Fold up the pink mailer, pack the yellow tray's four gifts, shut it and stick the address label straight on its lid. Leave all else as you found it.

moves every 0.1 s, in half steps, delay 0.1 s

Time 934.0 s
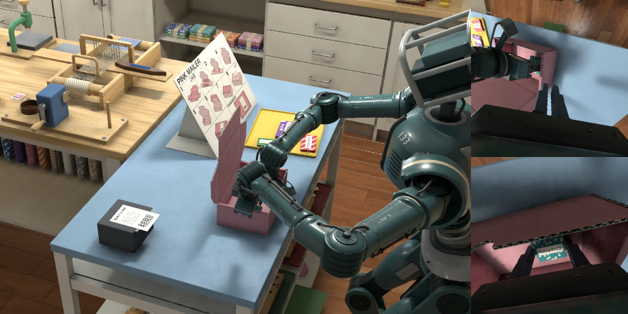C533 R518798622473596508471500404058e576742678 L515768586500585552466549420009e560724497

R500500500
hold
R500500500500500500513
hold
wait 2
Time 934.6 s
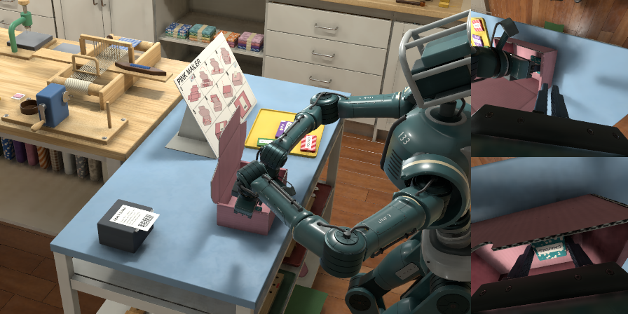C533 R518798621473596508471500404068e576742678 L515768586500585552466549420009e560724497

R500492500
R503454500
R506416502
R508404509e495448512
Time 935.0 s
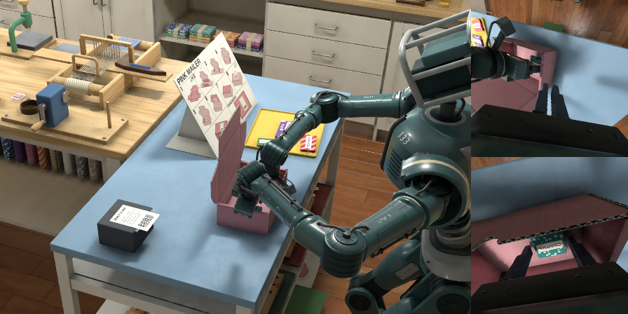C533 R519794621473596508471500404071e576740679 L515768586500585552467549420009e560724497

R510412519501502498500e500448518
R517434542501506498500
R523456566500510500506
R529476591500514500500
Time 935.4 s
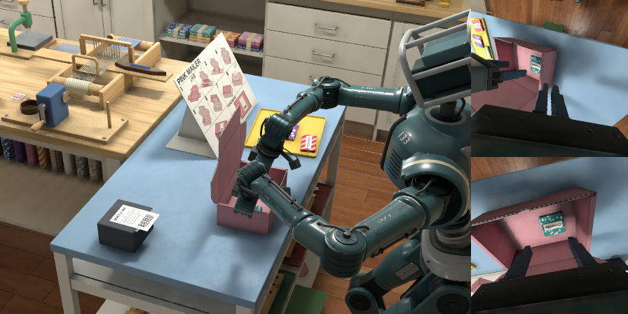C533 R521776626474596509469500405071e576730684 L515768586500585552466549420009e560724497

R533490608500516500500
R535500614498516499500
R536502617500516497507e559498585
R536502617501516498500
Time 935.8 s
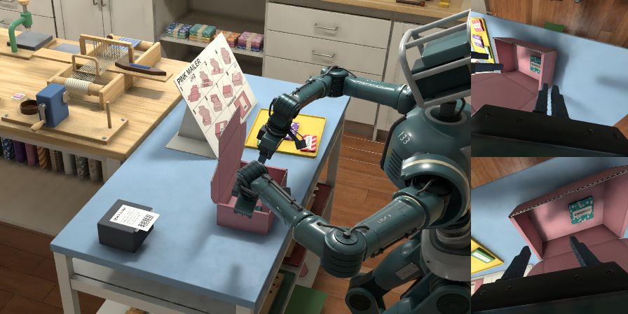C533 R529772648474596511459499409077e586730702 L515768586500585552466549420009e560724497

R537500616500516500500
R537500616500516500500
R536500617501518498508
R535502614501522498500e573492550
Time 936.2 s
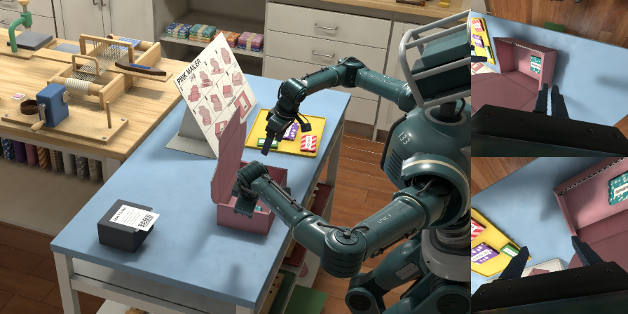C533 R537772674476596513448499415084e602731719 L515768586500585552466549420009e560724497

R534502610501530498500 Le501496498
R532500609501538498500
R530500605500546500500
R528500601500556500500
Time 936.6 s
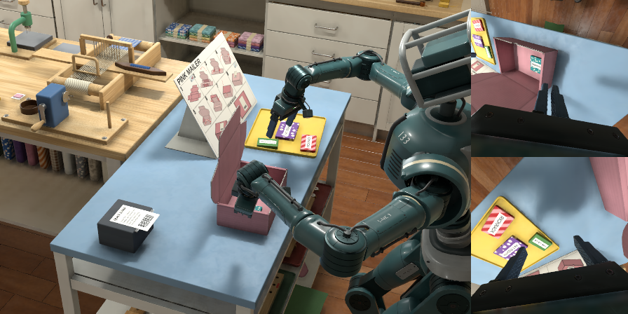C533 R544772698480596519431500428092e618729729 L515768586500585552466549420009e560723497

R527500597501564498500
R526500591501570498500
R527500590501576498500
R526500588500578500500
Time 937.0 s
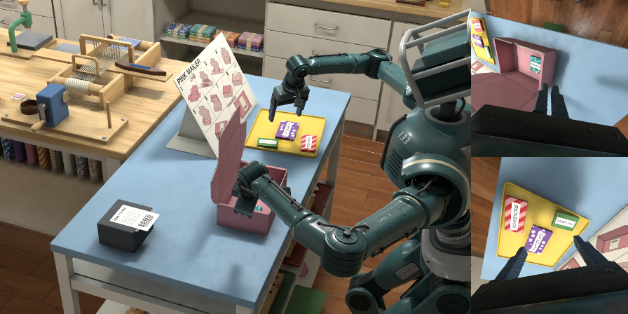C533 R551773720491596526405500467092e625729732 L515768586500585552466549420009e560723497

R522504583500574500500
R517520558503550500500
R510534529503526500500
R504534511500512500500
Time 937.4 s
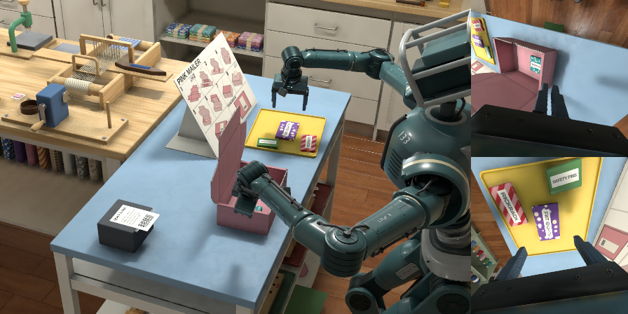C533 R556774736505596527402500518092e627730732 L515768586500585552466549420009e560723497

R501522506500506500500
R500510503
hold
R500500500
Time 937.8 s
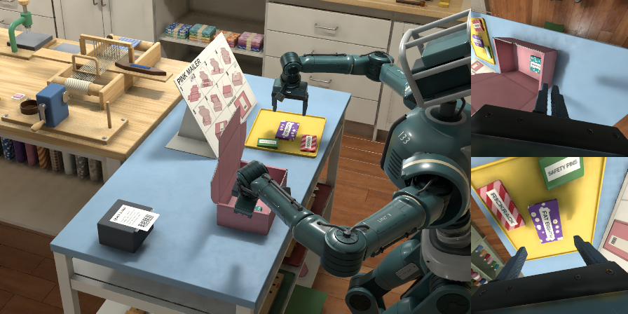C533 R557780738507596527403500525092e627732732 L515768586500585552466549420009e560723497

hold
R499506502
R500532503
R502558504500502500500e503514500
R502564504e503512500
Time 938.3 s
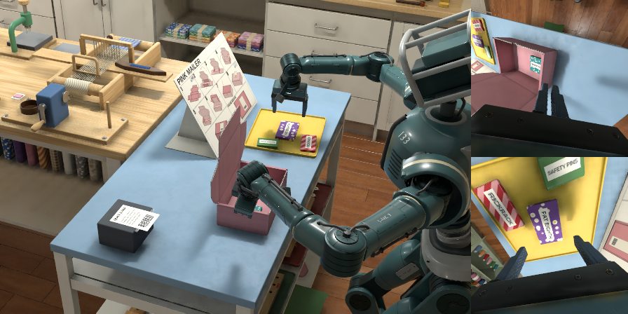C533 R556782739507596527403500524092e627733732 L515768586500585552466549420009e560723497

R500558503
R500550500
R500544500
R500526500
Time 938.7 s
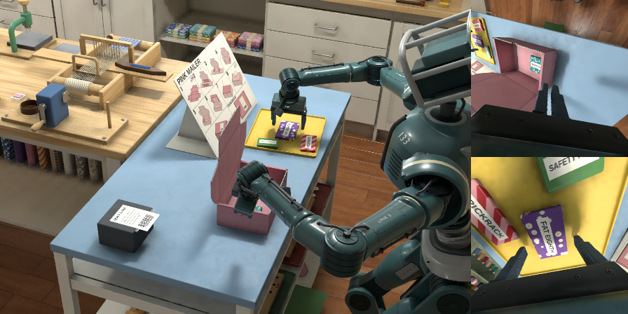C533 R557795739507596527403500525092e627736732 L515768586500585552466549420009e560724497

R500508500
R500500500500500500461
hold
hold
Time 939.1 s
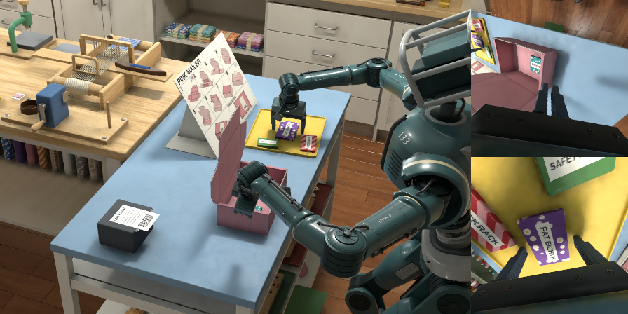C533 R557798739507596527403500525087e627737732 L515768586500585552466549420009e560724497

hold
hold
hold
hold
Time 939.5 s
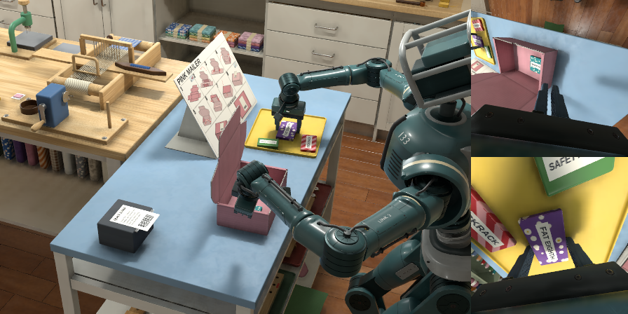C533 R557798739507596527403500525061e627737732 L515768586500585552466549420009e560724497

hold
hold
hold
R498462499500498500497
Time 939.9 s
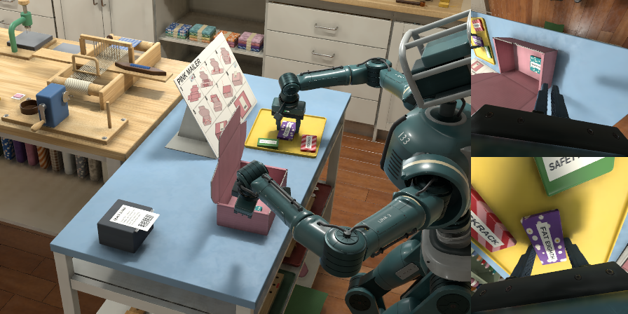C533 R557798739507596527403500525056e627737732 L515768586500585552466549420009e560724497

R496426492500492500500
R490422474500472500500
R483442452500450500500
R475460436500434500500
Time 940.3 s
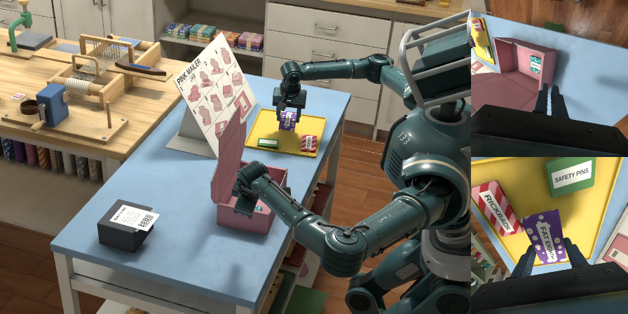C533 R555785735503596527401500510055e628734732 L515768586500585552466549420009e560724497

R471468425500424500500e491488498
R471470419500422500500e487484497
R470472416500422500500
R470476413500426500500
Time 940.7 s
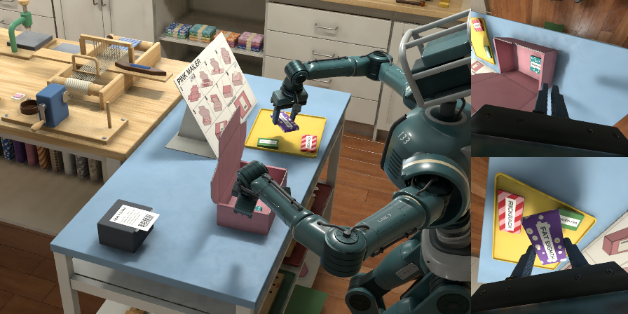C533 R549778719488596525411500455055e626731732 L515769586500585552466549420009e560724497

R468478409497434500500
R469480405498444499500
R468484401500452500500
R465490394499460502500e442496470
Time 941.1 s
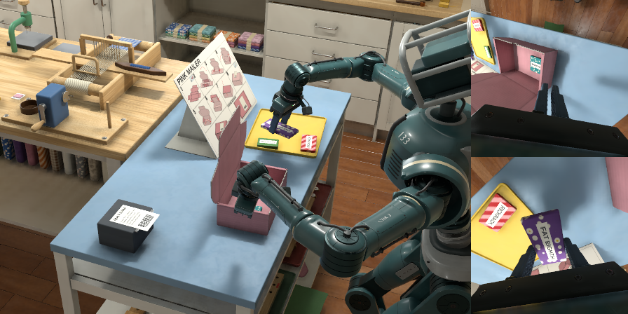C533 R542773698478596516441500419055e619730729 L515768586500585552466549420009e560724497

R464494390499470502500e431492461
R463496387500478500500 Le501502498
R462498383500484500500
R460498382499486502500
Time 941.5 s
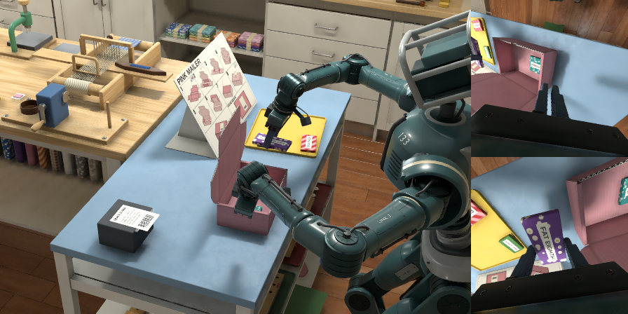C533 R534772674475596511460500408055e604729721 L515768586500585552467549420009e560724497

R463504384500486500500
R464508393500488500500
R468522406500490500500
R477550437
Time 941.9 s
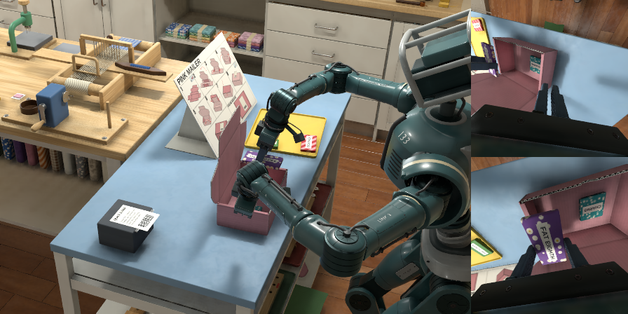C533 R525773650474596509469500405055e588729705 L515768586500585552466549420009e560723497

R485574465499498502500
R491584485
R495582496
R498562499
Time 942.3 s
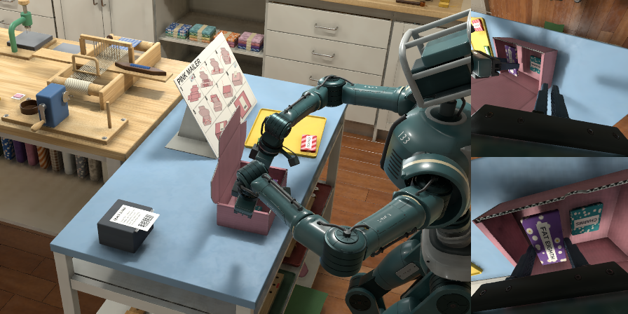C533 R522789643474596508471500404055e583737697 L515768586500585552466549420009e560723497

R498542499e501514498
R500526500
R500514500
R500506500
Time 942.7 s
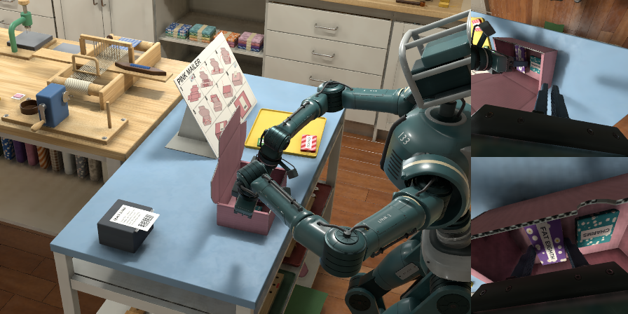C533 R522798642473596508471500404055e584741696 L515768586500585552466549420009e560724497

R500502500
hold
hold
R500500500500500500521
hold
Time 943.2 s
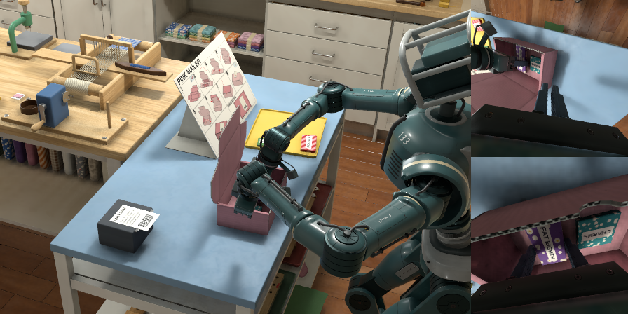C533 R522798642473596508471500404055e584742696 L515768586500585552466549420009e560724497

hold
hold
hold
hold
R503474500
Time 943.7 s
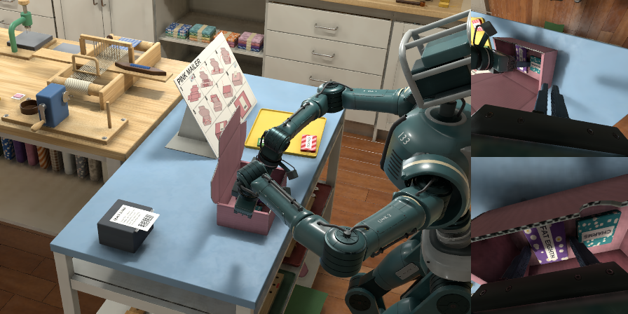C533 R522798642473596508471500404076e584742696 L515768586500585552466549420009e560724497

R504428498
R509402505500502500500
R516404516501506498500
R525422536500518497500e514456530
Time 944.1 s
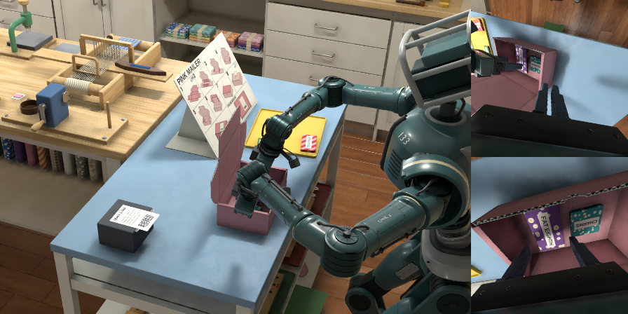C533 R523785642473596508470500405076e583736698 L515768586500585552466549420009e560724497

R538446557498532499500
R552470582500544500500
R562490600500554500500
R568500610501558498500
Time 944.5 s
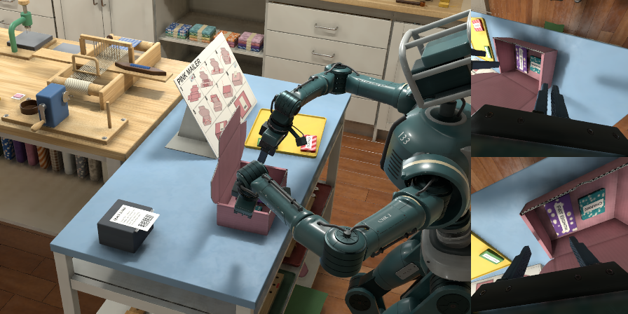C533 R531773654476596513450499413076e589730707 L515768586500585552466549420009e560724497

R571502612501560498500
R572502614501562498500e580496566
R572502614501562498500
R572500611501562498500
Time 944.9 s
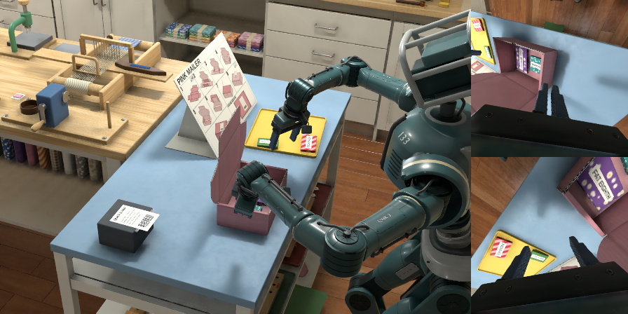C533 R547772678484596523417499444076e605730721 L515768586500585552466549420009e560724497

R572502611498562499500
R572502611498560499500
R572502611501560498500
R558510589501550498503
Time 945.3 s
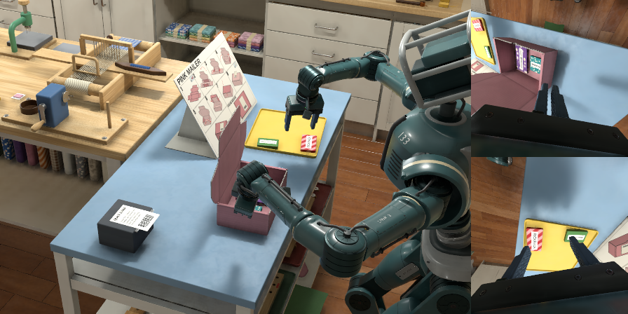C533 R563773703496596526401499487076e625731732 L515768586500585552466549420009e560724497

R536530553501530498500
R517536527501514498500
R509528515501508498500
R506516508500504500500
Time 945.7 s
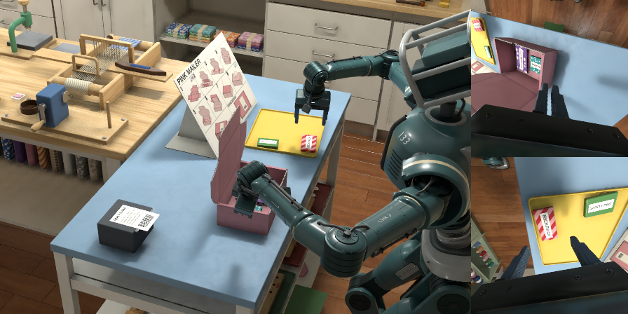C533 R572777716503596527401500513079e637731734 L515768586500585552467549420009e560724497

hold
hold
hold
R497524513500502500495e504498501
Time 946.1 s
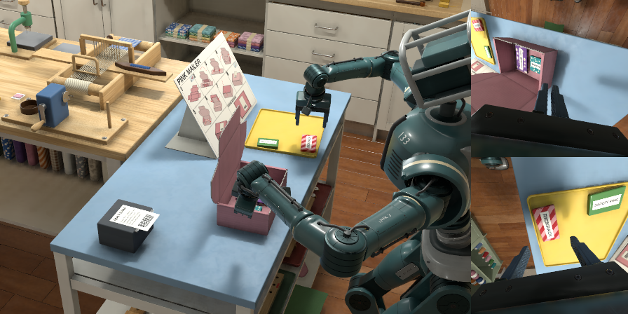C533 R573780717504596527401500515079e638732735 L515768586500585552466549420009e560724497

R497548526500502500491
R497556529500502500500
R498552522
R498544512
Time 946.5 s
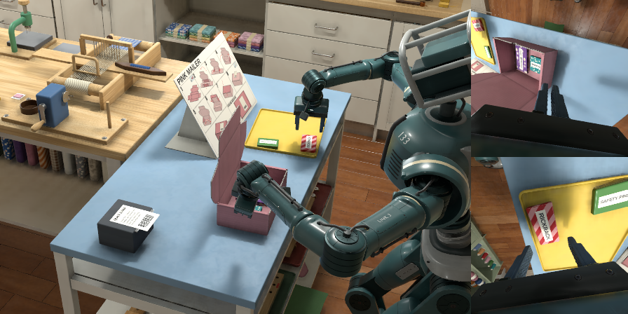C533 R572788722505596527401500516070e639733735 L515768586500585552466549420009e560724497

R499538504
R500532500
R501526498
R500514500
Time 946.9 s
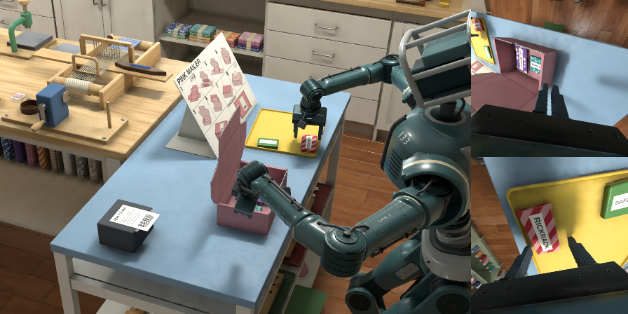C533 R572796723505596527401500516070e639735734 L515768586500585552466549420009e560724497

hold
hold
R497506500
R492502501
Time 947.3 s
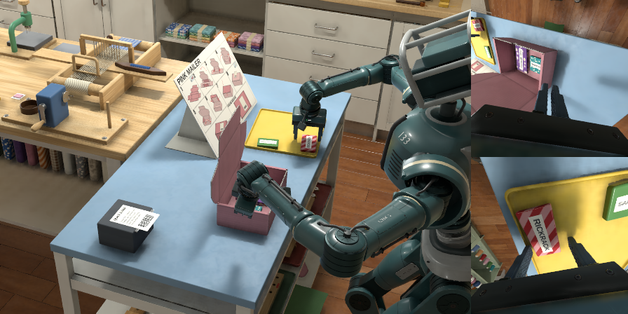C533 R572797723505596527401501516070e639736734 L516768586500585552466549420009e560724497

R492506501
R494508501
R497510500
R497510500500500503465
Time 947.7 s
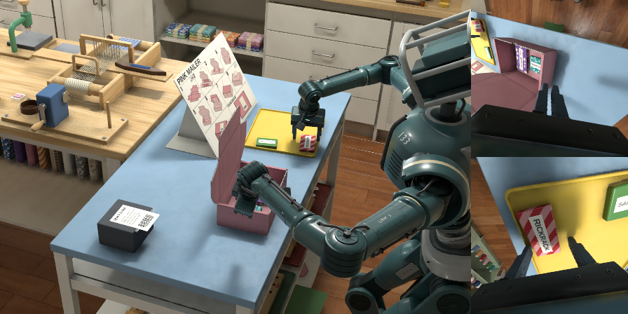C533 R571797723505596527401501516071e638736734 L516768586500585552466549420009e560724497

hold
hold
R500510500
hold
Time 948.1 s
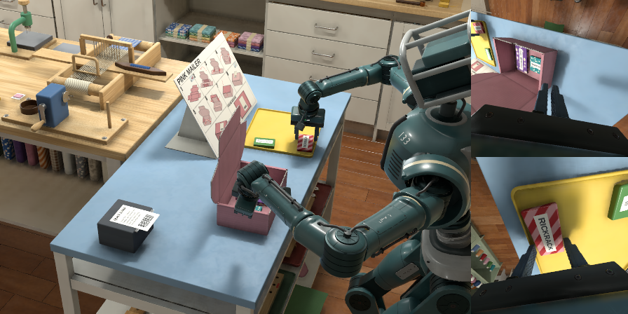C533 R571797723505596527401501516052e638736734 L516768586500585552466549420009e560724497

hold
hold
hold
R497472497
R492436491499494502500
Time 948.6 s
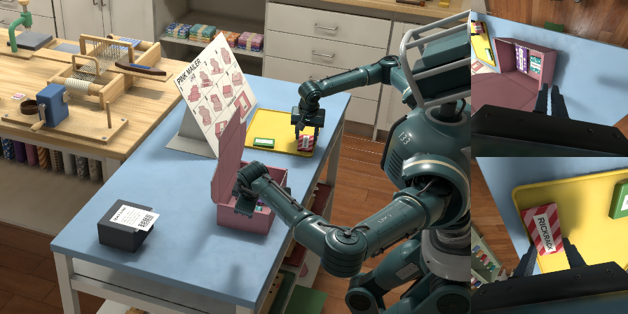C533 R571797723505596527401501516051e638736734 L516768586500585552466549420009e560724497

R477430465499480502500
R458450437500466500500e452488492
R444468417501456498500e430494484
R435478405500450500500e421500476
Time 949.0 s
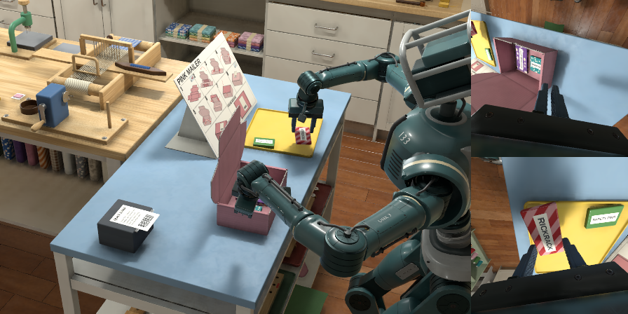C533 R564784714499596528400500498051e633733734 L515768586500585552466549420009e560724497

R432482397500446500500e418500471
R432482397500446500500
R432482397499446502500
R435482397499446502500
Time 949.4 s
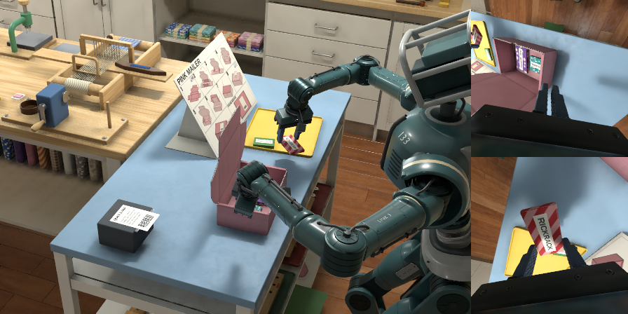C533 R549780692489596525409501459051e615733727 L515768586500585552466549420009e560724497

R435482397499446502500
R433482396499446502500e429490444
R433482396499444502500e431484438
R435482397500446500500e437484435
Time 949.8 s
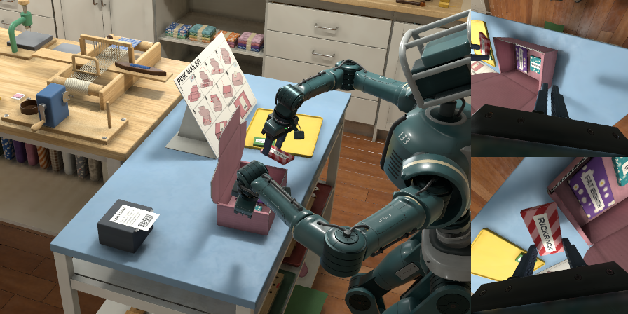C533 R534776669479596518433500425051e598732716 L515768586500585552466549420009e560723497

R436486398500448500500
R439494404499450502500
R453524428499464502500
R470554457499482502500
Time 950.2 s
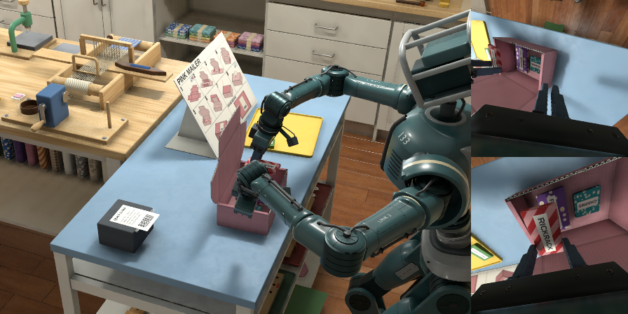C533 R521774648474596509466500406051e585730700 L515768586500585552466549420009e560724497

R485574480499494502500
R495578493
R498564499
R499542502e503514500
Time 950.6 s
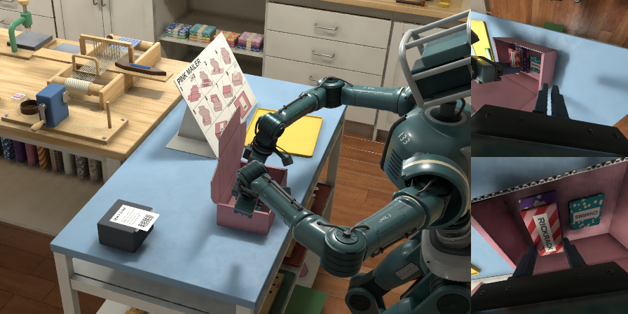C533 R518789644474596508471500404051e582737695 L515768586500585552466549420009e560724497

R502526501
R500514500
R500508500
hold
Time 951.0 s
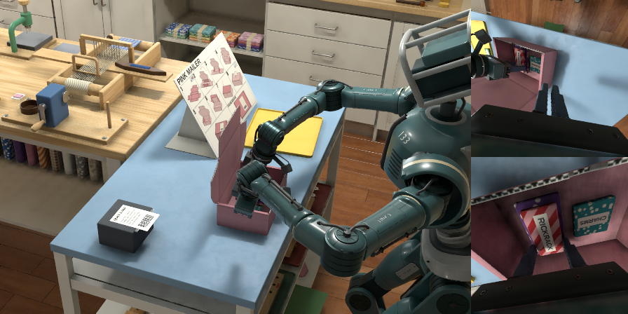C533 R518794644473596508471500404051e582740695 L515768586500585552466549420009e560723497

hold
R502500501500500500513
hold
R500500500
hold
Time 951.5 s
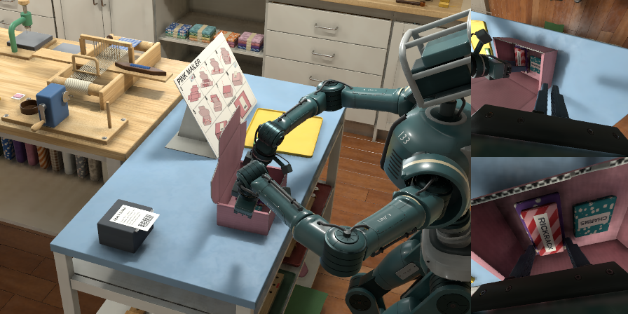C533 R518794644473596508471500404063e583740695 L515768586500585552466549420009e560723497

R500494500
R503456500
R507416501
R511408512500502500500
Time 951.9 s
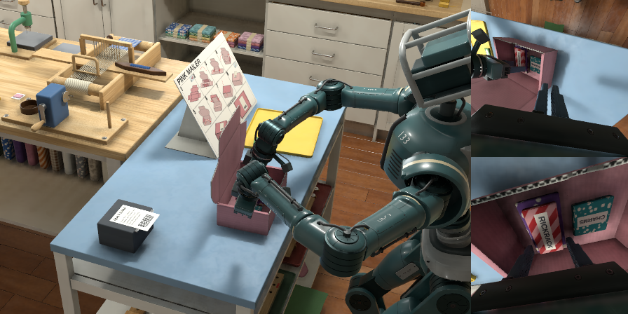C533 R518791644473596508471500404064e582738695 L515768586500585552467549420009e560723497

R518424528500504500507
R528448554500510500500e524470543
R536470579501514498513e542478563
R544488598501518498500
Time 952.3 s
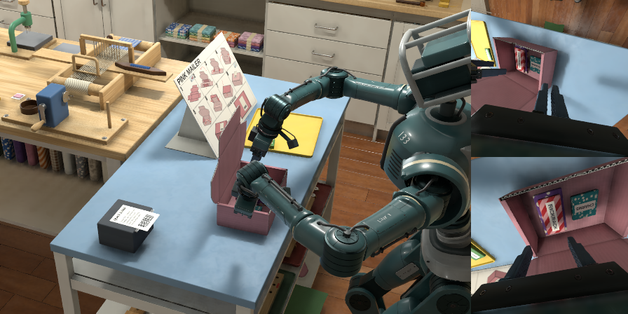C533 R522774650473596509467500406071e585730702 L515769586500585552466549420009e560723497

R546496608498518499507
R549500610498520499500
R549502610501520498505
R543502605501524498500
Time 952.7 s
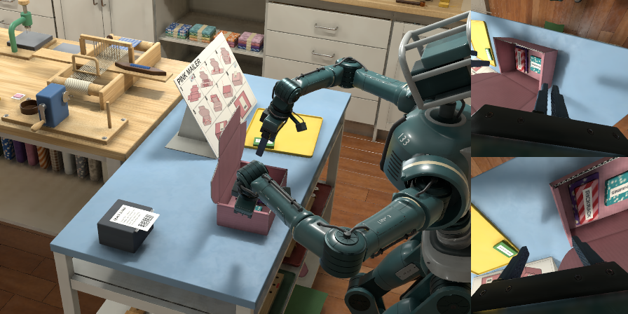C533 R532772673475596512455499411085e600730717 L515768586500585552466549420009e560724497

R537500600500528500506e568494543
R527500590500536500500e553492530
R516500581501544498500e530494517
R504504571501552498500
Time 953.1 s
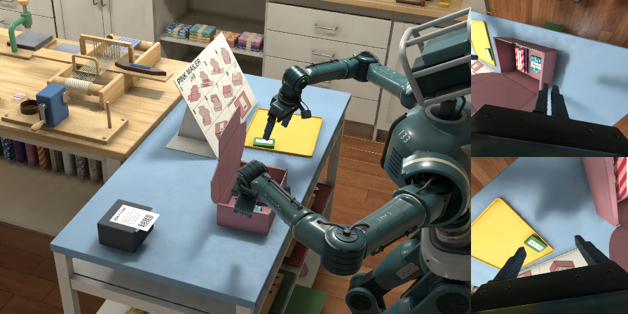C533 R541772694478596517436499423096e614729727 L515768586500585552466549420009e560722497

R495498560500560500500
R485498550500568500500
R479500542501574498500
R472502537501576498500
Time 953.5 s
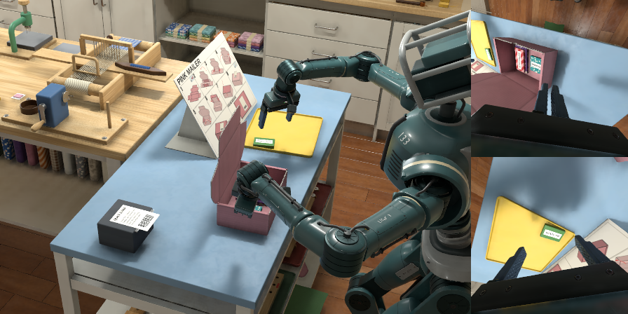C533 R540772708488596524409499458096e614730727 L516768586500585552466549420009e560724497

R473504532500572500500e459498474
R484520523500550500500e471502482
R493534512502526501500e486508491
R496534505502512501500
